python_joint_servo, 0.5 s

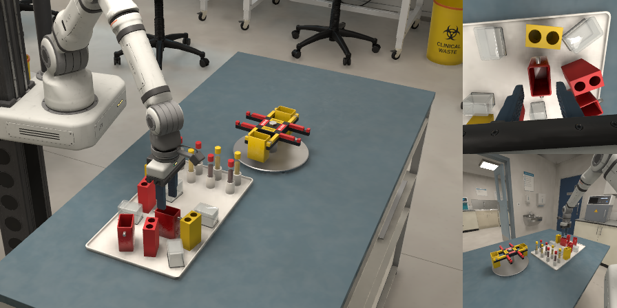R joints 42 39 97 0 44 -31, 483 -375 115, 0 0 -100, -18 -98 0, 46. Torso joints 570. Base. Camera 920 -1674 1093, -18 83 -53, 97 23 3
arm.servo_j([0.726, 0.680, 1.691, 0.003, 0.771, -0.547])
arm.gripper.move(0.046)
torso.move(0.570)
base.move(0.000, 0.000, 0.000)

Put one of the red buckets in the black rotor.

arm.servo_j([0.725, 0.735, 1.698, -0.004, 0.710, -0.536])
